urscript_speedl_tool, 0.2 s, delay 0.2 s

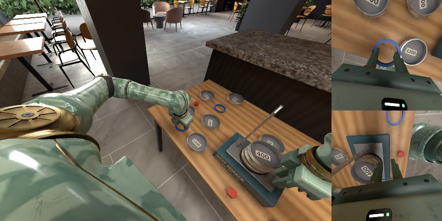R 346 387 69, 3 100 -2, -70 1 -72, 24. L 86 488 340, 20 96 18, 69 -1 -72, 40. Base. Camera 576, 0 74 67, 100 0 0

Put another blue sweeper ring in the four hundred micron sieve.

speedl(in_tool([0.203, -0.012, 0.088, 0.10, 0.15, -0.67]), a=5) # right
rq_move(199) # right
speedl(in_tool([0.015, 0.230, -0.084, -0.08, -0.02, 0.17]), a=5) # left
rq_move(153) # left
set_base([0.000, 0.000, 0.00])
